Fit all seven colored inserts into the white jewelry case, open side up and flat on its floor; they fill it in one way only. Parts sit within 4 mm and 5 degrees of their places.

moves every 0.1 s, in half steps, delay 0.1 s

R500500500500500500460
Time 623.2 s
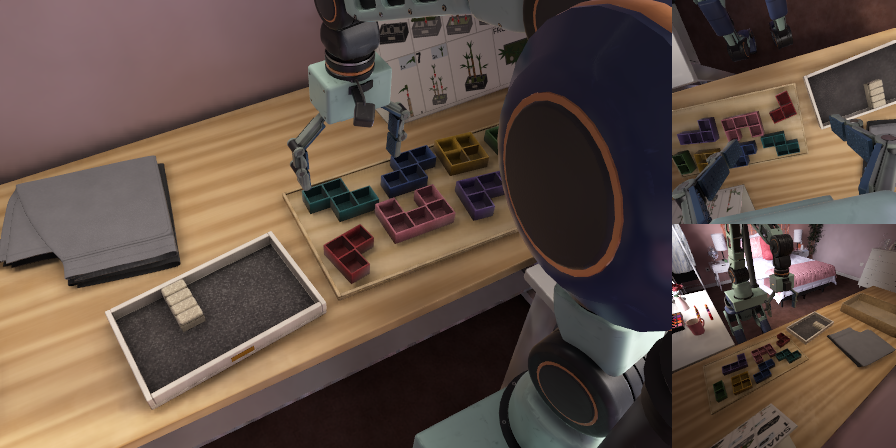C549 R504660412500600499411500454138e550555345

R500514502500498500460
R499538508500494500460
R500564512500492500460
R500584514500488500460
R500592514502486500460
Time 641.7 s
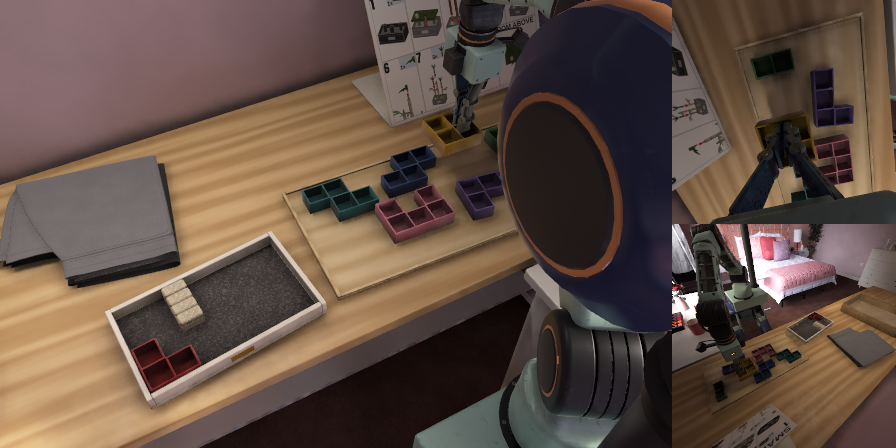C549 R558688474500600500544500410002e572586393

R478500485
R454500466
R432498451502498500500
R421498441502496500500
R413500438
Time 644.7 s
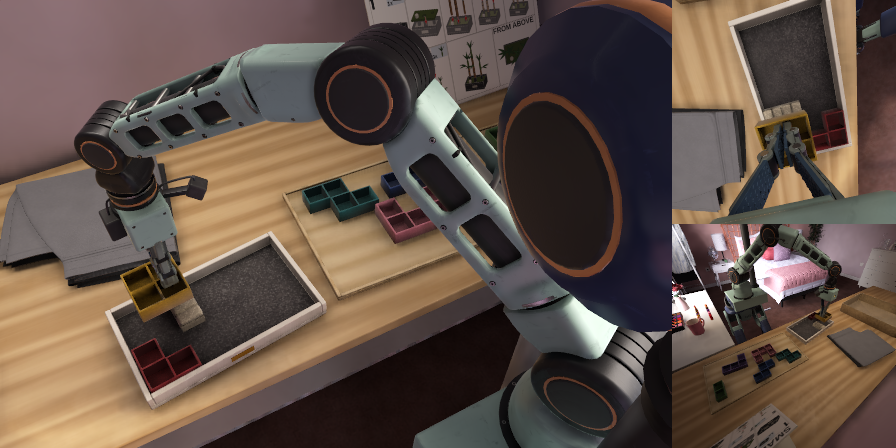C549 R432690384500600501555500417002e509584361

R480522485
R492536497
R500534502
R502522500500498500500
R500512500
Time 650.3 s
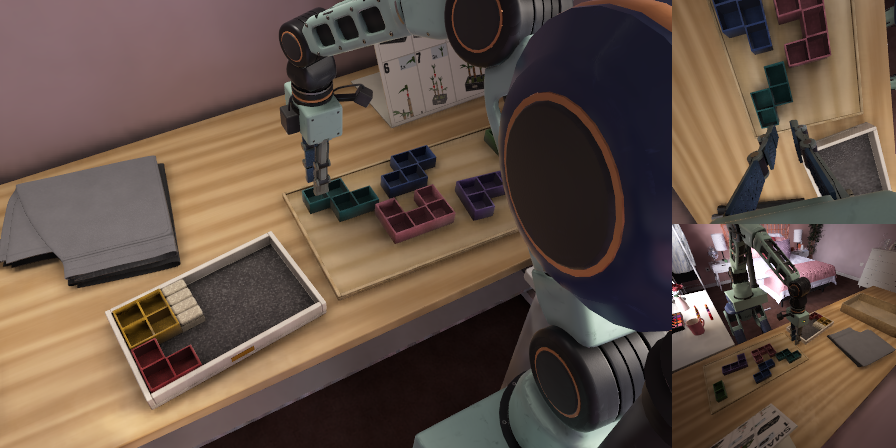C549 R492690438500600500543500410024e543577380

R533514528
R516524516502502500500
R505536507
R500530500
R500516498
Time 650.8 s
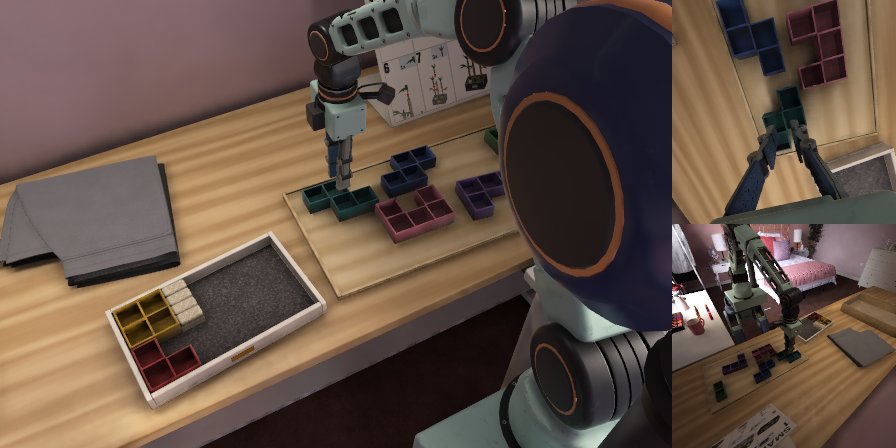C549 R500696446500600500542500409024e545581385

hold
R500502500
hold
hold
R500512500
R502524500
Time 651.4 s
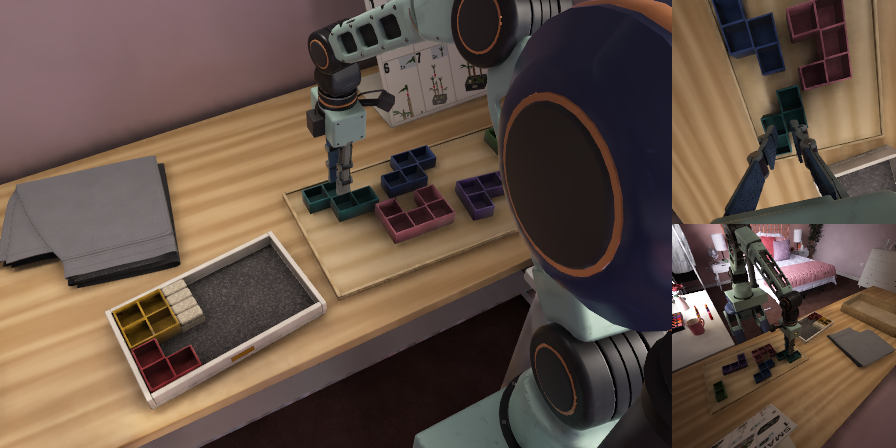C549 R500698445500600500542500409024e545581386

R502534500
R500536500
R500530500
R500520500
R500510500
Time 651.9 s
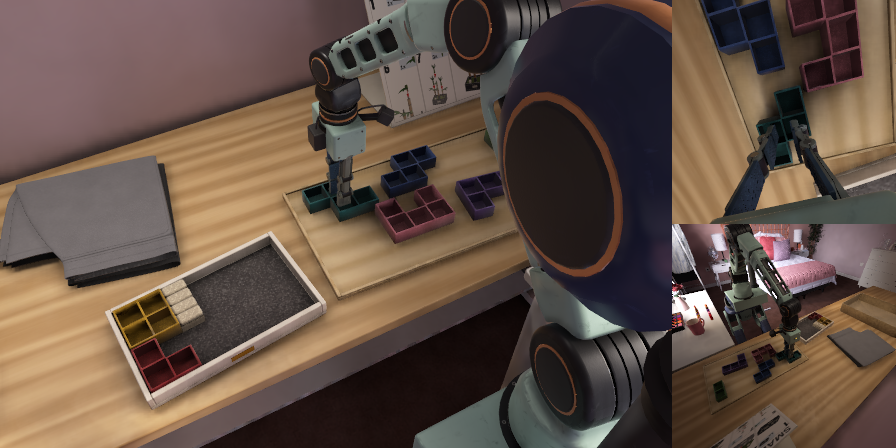C549 R500706445500600500542500409024e544585388

hold
hold
R500498500500500500476
hold
R500500500
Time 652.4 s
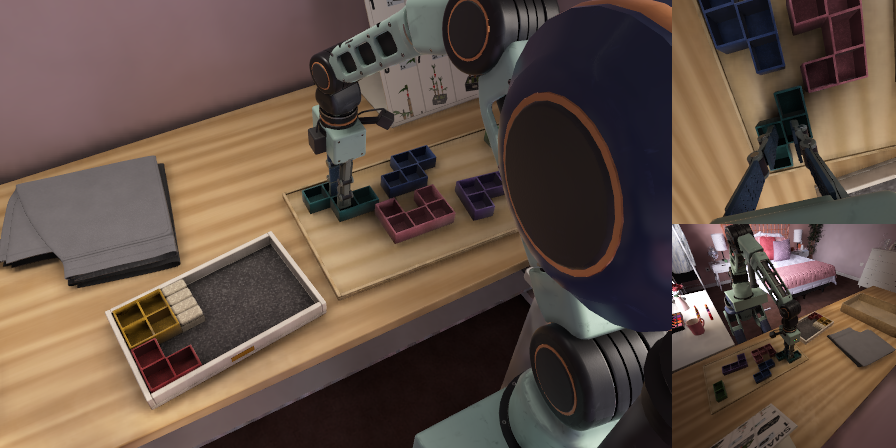C549 R500708445500600500542500409023e543586389

hold
hold
hold
R500498500
R500488500
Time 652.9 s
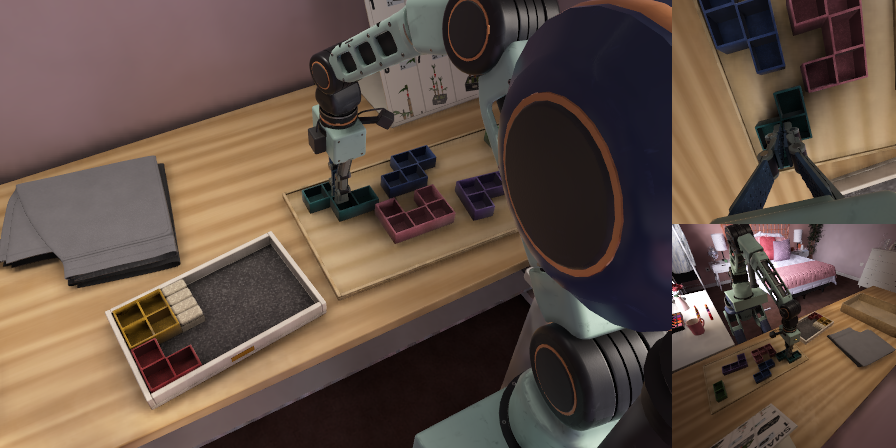C549 R500708445500600500542500409002e543586389

R500474500
R500454500
R498440498500498500500
R490440485498494500500
R481448471498492500500
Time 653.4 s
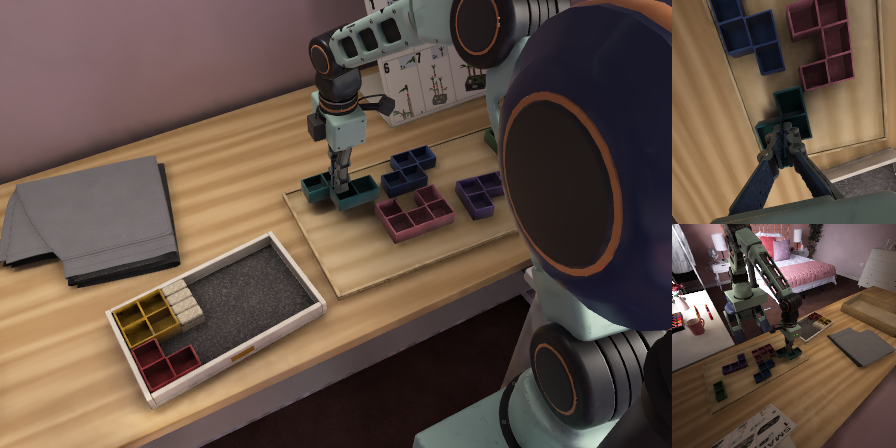C549 R500699445500600500542500409002e545581386

R474458464500490500500
R475468462500490500500
R483482476
hold
hold
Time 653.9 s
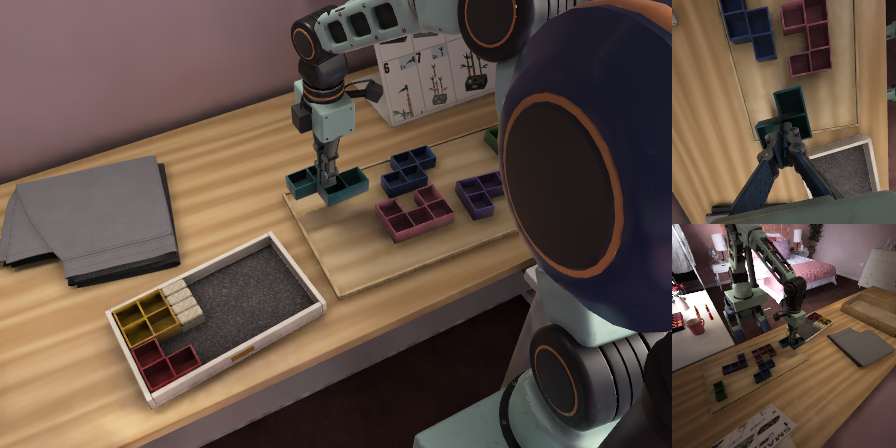C549 R494688437500600500549500413002e545575379

hold
R487500478
R469500456500498500500
R456498436
R449498425500498500500
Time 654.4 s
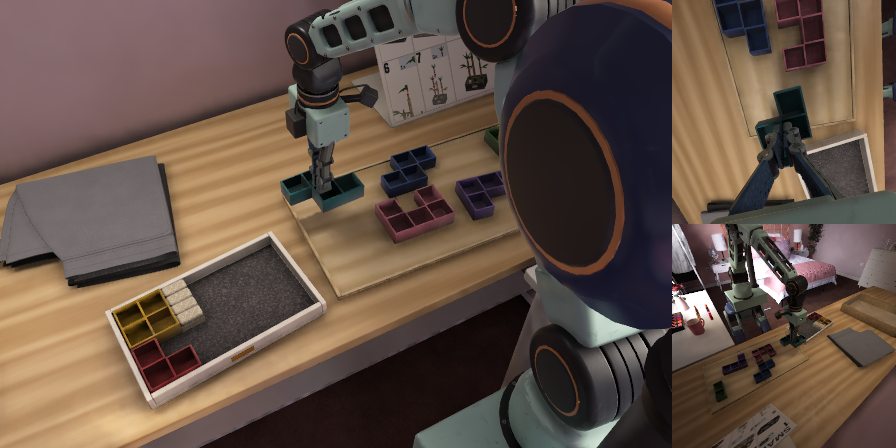C549 R491688433500600500549500413002e544574377

R446500418500498500500
R444500418500496500500
R444500418
R446500420498498500500
R446498420498498500500
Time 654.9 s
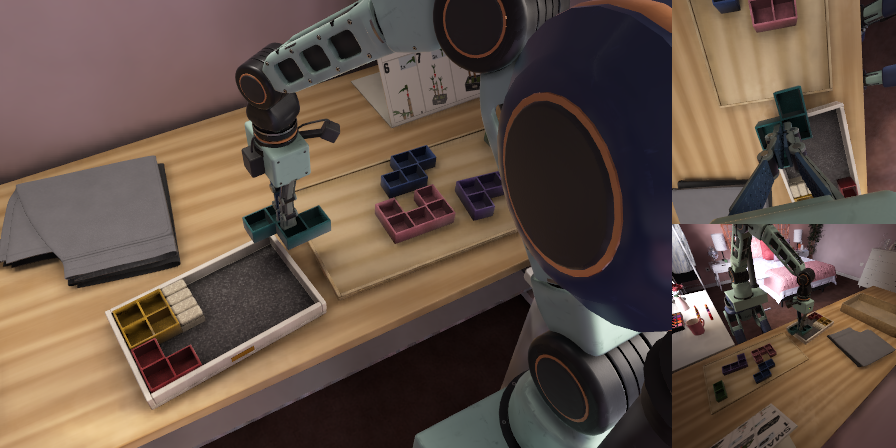C549 R476688411500600501551500414002e537570369

R446500418498496500500
R444500418
R444500418500498502500
R446502420500498502500
R446504418500496502500
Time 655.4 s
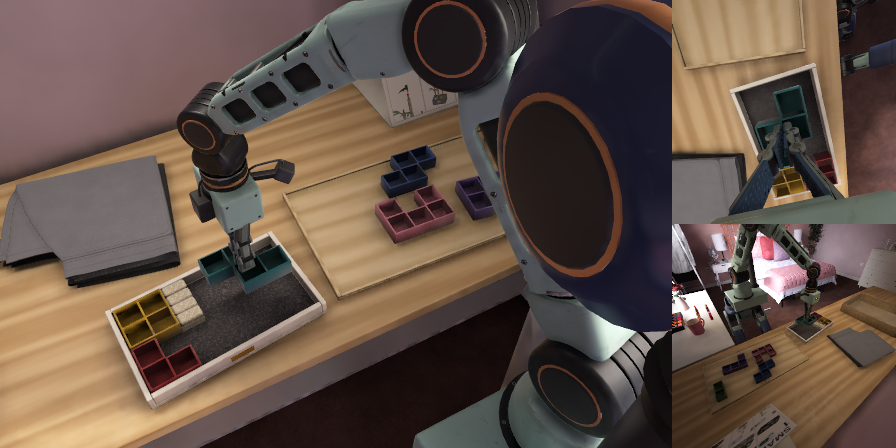C549 R461688389500600500553500415002e529569361

R451508427
R456508434
R466506449498498500500
R476508465
R486522482
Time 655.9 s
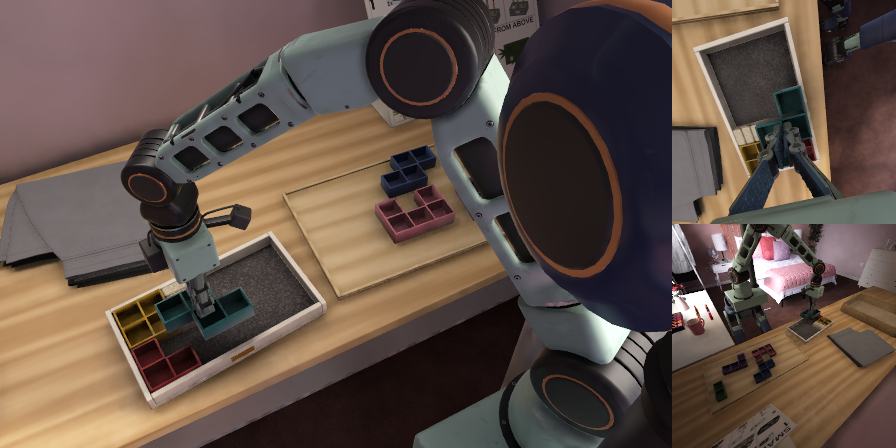C549 R449690371500600500555500417002e521571356

R495534495
R500532500
R502522500
R500514500
R500510500
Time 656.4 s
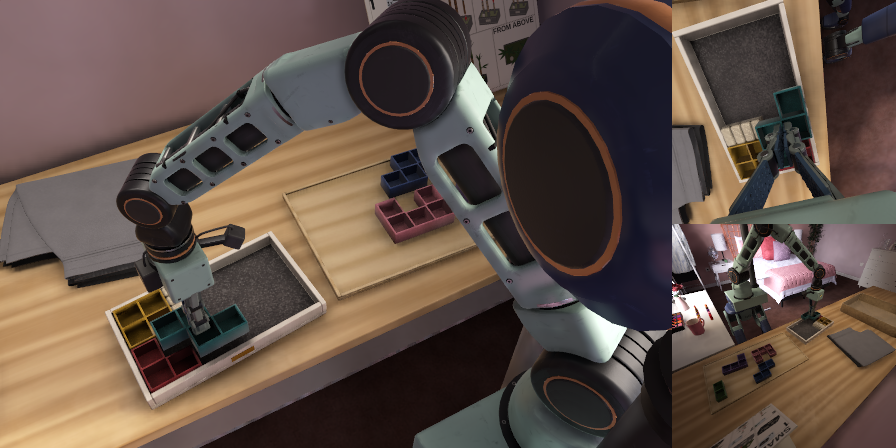C549 R447697368500600499556499417002e517574357

R500506500
R500502500502500500500
hold
hold
hold
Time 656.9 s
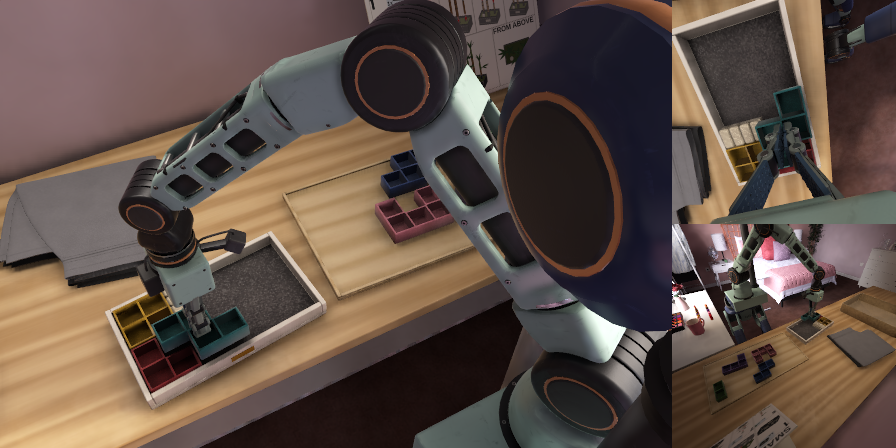C549 R447699368500600500556500417002e516575356

R500502500
R500504500
R500508502
R500508502
R500512500
R500516500
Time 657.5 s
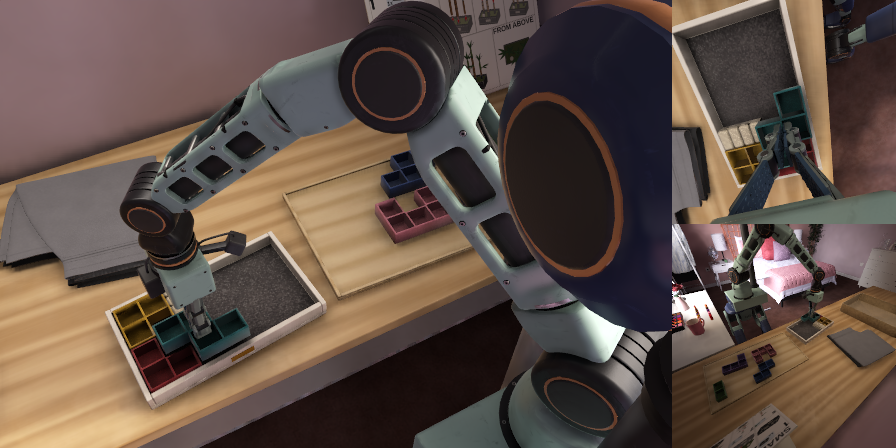C549 R447700369500600500556500417002e516576357

R500522498
R500526498
R500524498
R498516500
R498510500
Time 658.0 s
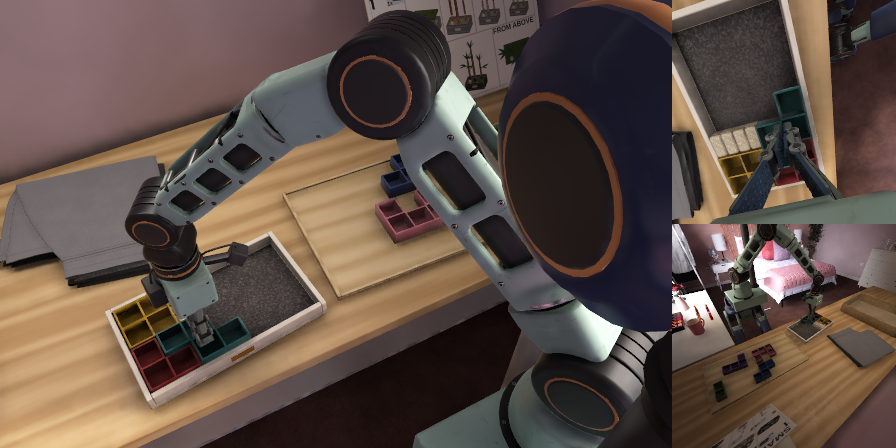C549 R447706368500600500556500417002e513578358

R500508500
hold
hold
R500502500500500500518
hold
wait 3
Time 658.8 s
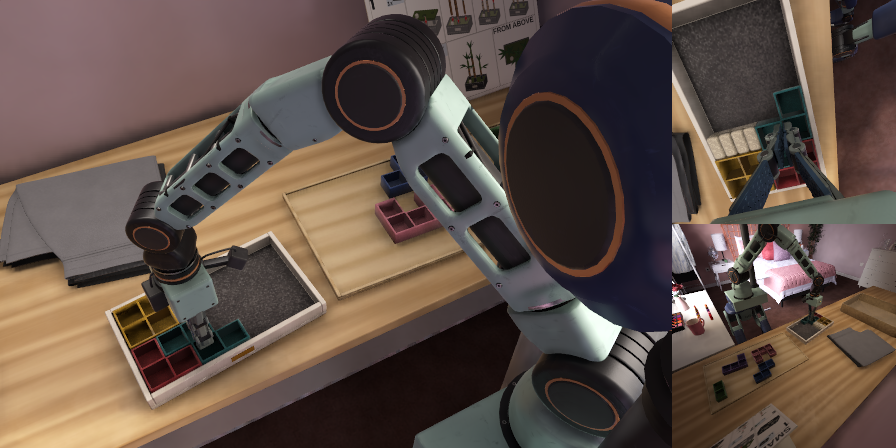C549 R447707368500600500556500417002e512579358

hold
hold
hold
R500486500
R500462498
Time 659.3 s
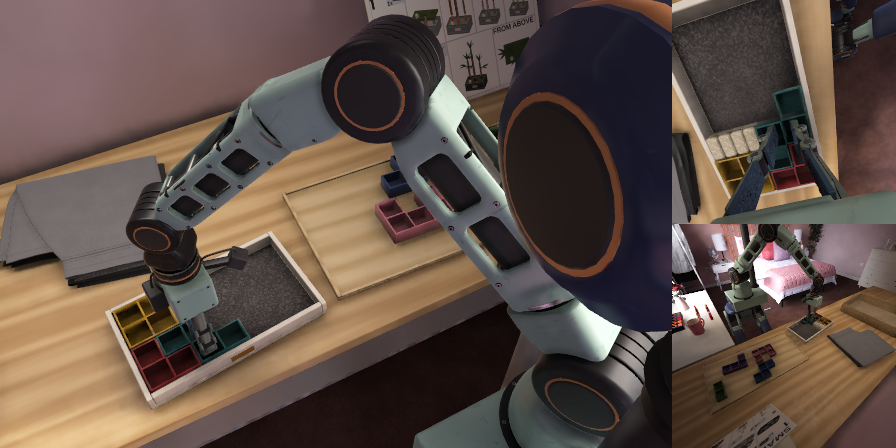C549 R447708368500600500556500417024e512579358

R508444503500504500500
R520434515500508500500
R531438526500510500500
R537444529498510500500
R531462524498506500500
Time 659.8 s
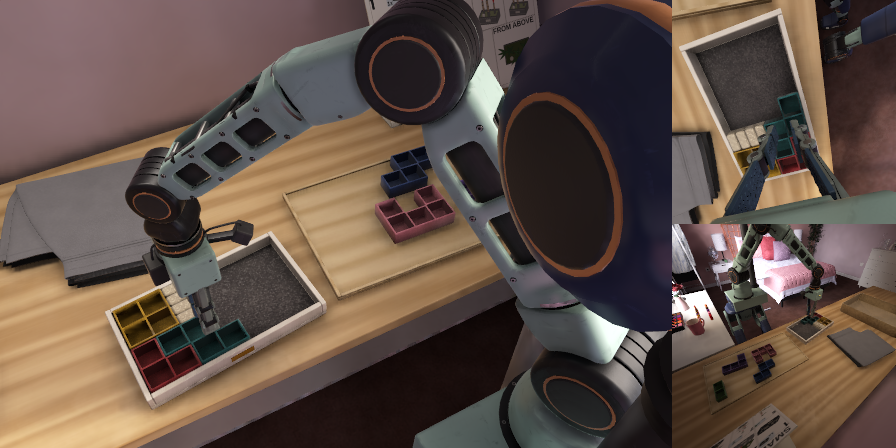C549 R451694371500600501552501414024e520571356

R515484512
R502498502
hold
hold
R520500517500502500500
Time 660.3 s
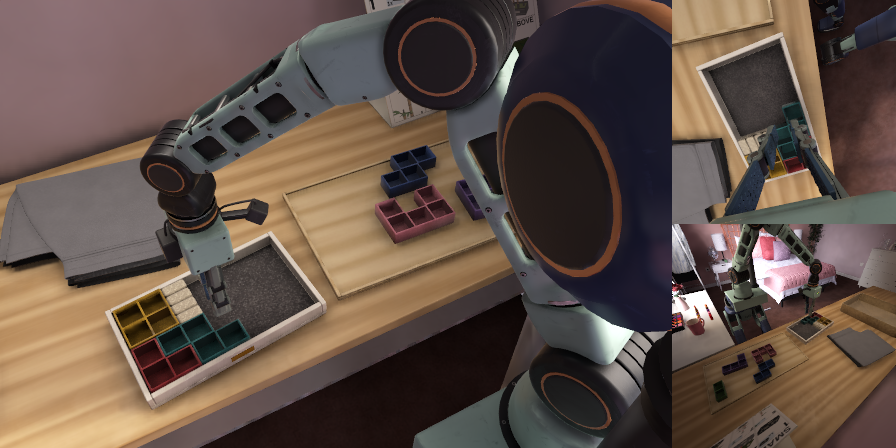C549 R455689374500600500549500413024e525568356

R542500538
R564498555
R574500564
R580500567500502500500
R580500569
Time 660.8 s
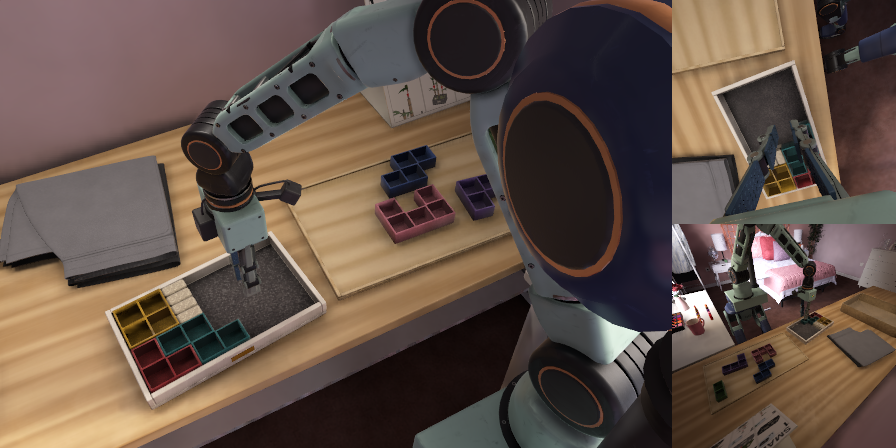C549 R467688385499600500549500413024e533565358

R582500569500502498500
R580500569
R578500568
R580500569
R580500569500502498500
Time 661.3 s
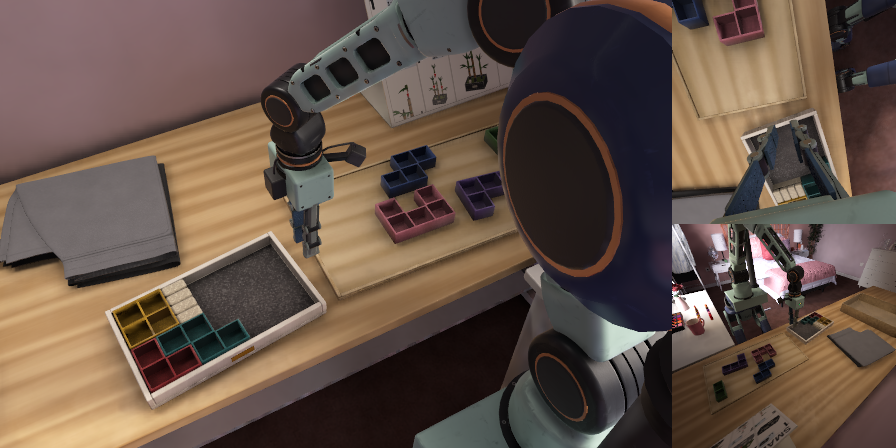C549 R489688403500600500547500412024e544563362

R580500567
R580500569502502500500
R578500568502502500500
R578500566
R580500567500502498500
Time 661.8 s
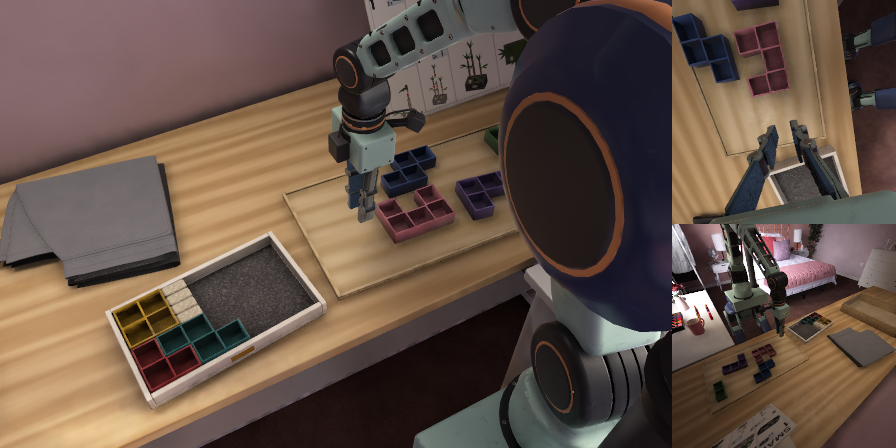C549 R511688422499600500546500411024e554564367

R580500569
R580500569
R578500568
R580500569502502498500
R580500569
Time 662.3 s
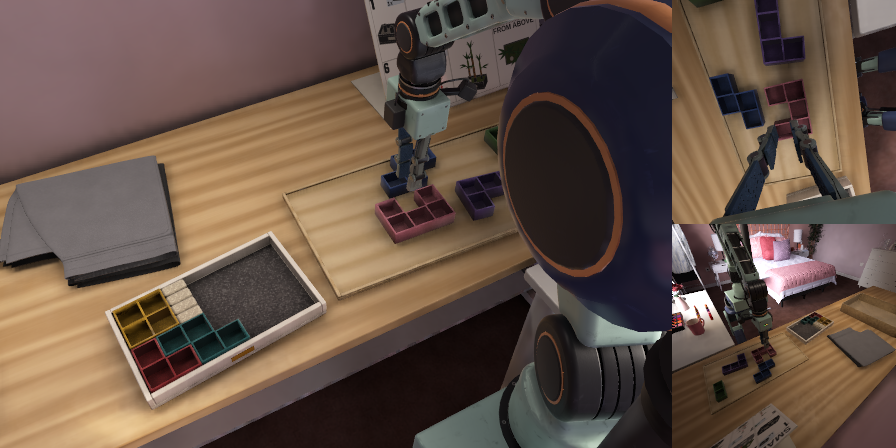C549 R533688441500600500545500411024e563568375

R580500567500502500500
R580500569500502500500
R578500568
R580500569502502498500
R580502567
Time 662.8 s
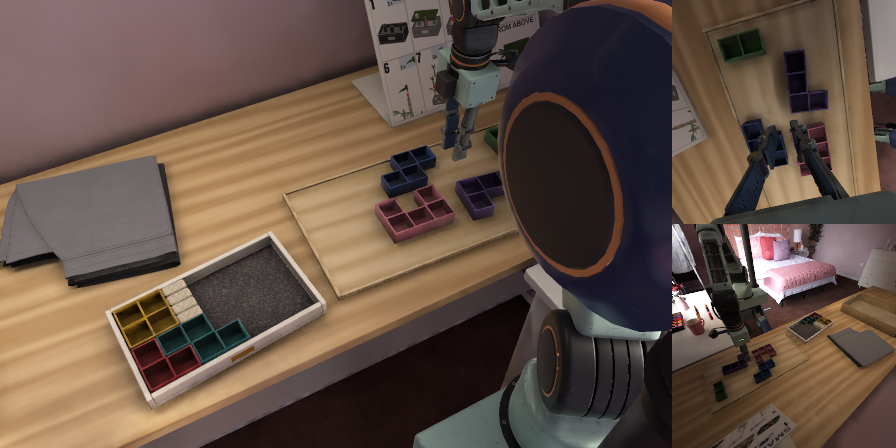C549 R555688460500600499544500410024e572576384

R580504567
R578508566500502500500
R571512561
R565514557
R547512542
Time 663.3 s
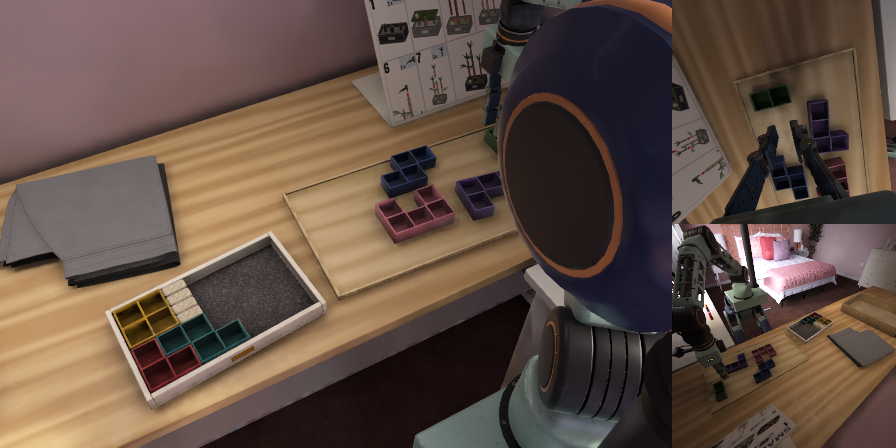C549 R576690477500600499542499409024e580590395

R534512531
R518524516
R505536507
R500530502
R498516500
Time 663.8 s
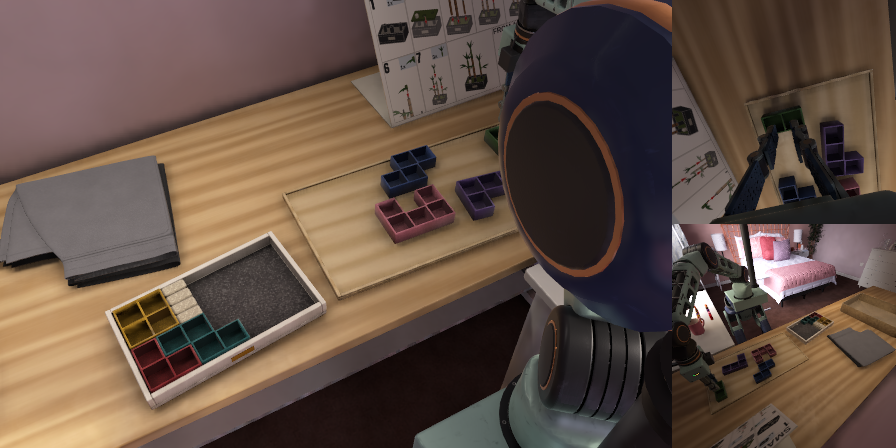C549 R584696484500600499542500409024e583600400

hold
hold
hold
R498514500502502500500
R496528501
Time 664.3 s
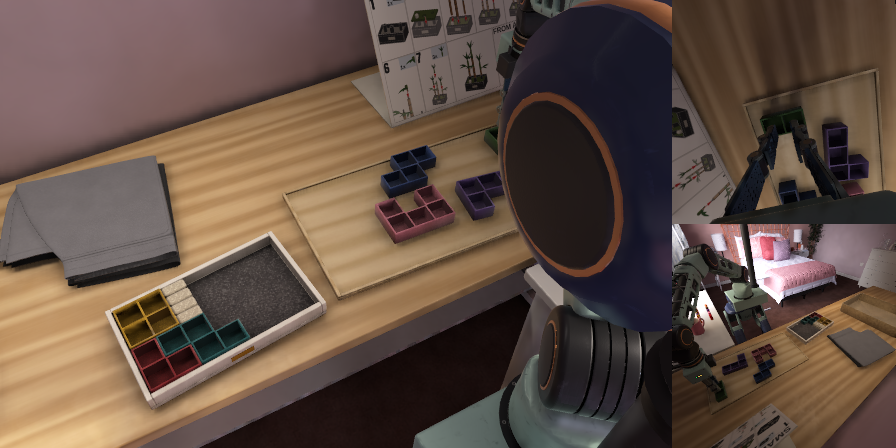C549 R584698484500600500542500409024e583601401

R498538502
R500540502
R500534500
R500522500
R500510500
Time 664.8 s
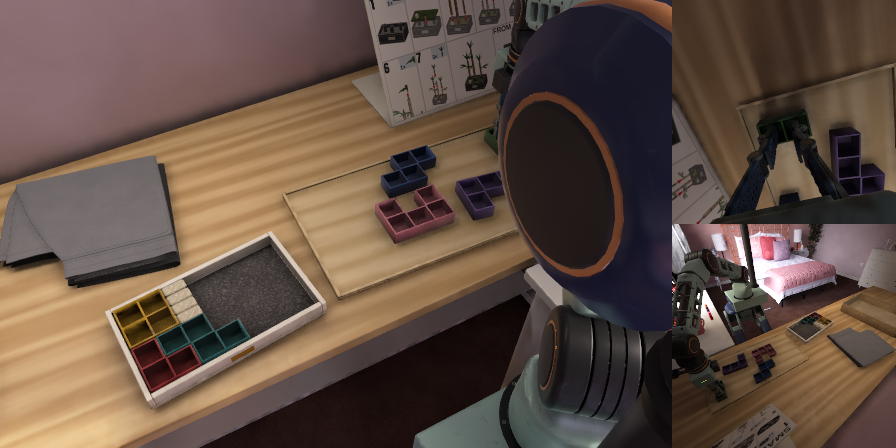C549 R584707485500600500542500409024e583604402

hold
hold
R500500500500500500476
hold
hold
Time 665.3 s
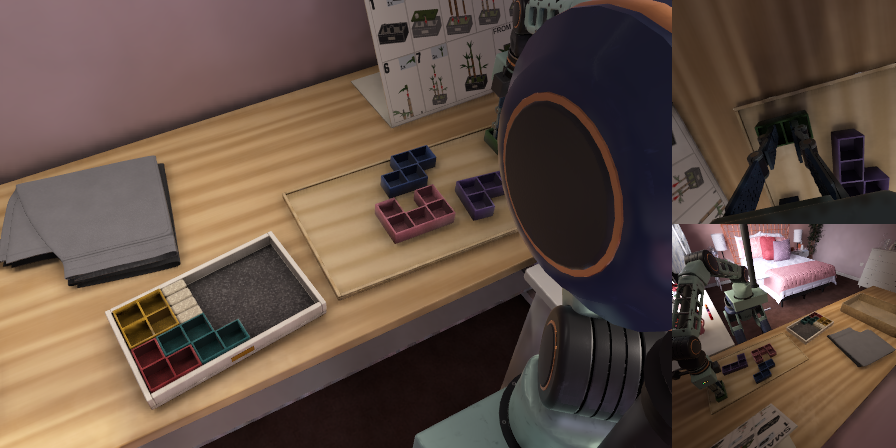C549 R584709485500600501542501409021e583605403

hold
R500498500
R500488500
R500474500
R500454500
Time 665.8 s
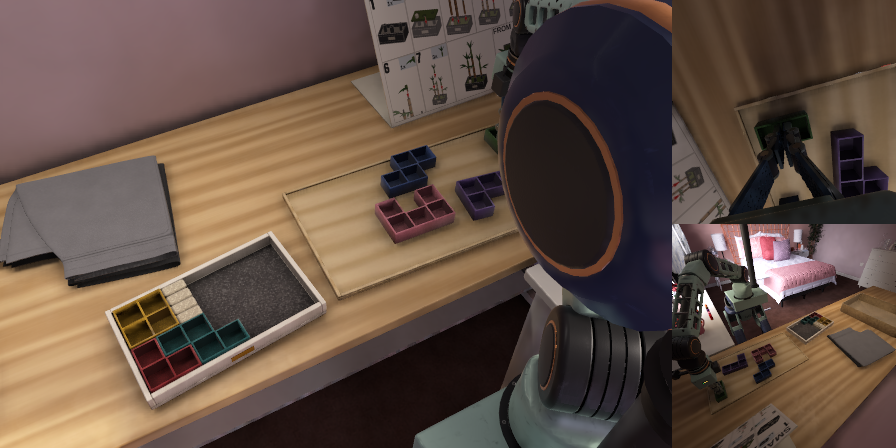C549 R584708485500600500542500409001e583604402

R498440498
R488438486498508500500
R475444475498516500500
R468454470500518500500
R468464470500516500500
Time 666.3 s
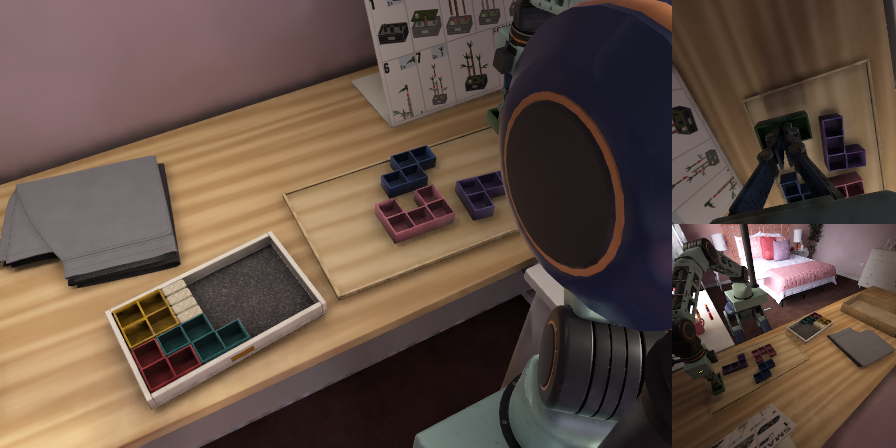C549 R581693482500600500536500407001e581595398

R480482479498510500500
R493494493
R500500500
hold
R496500498
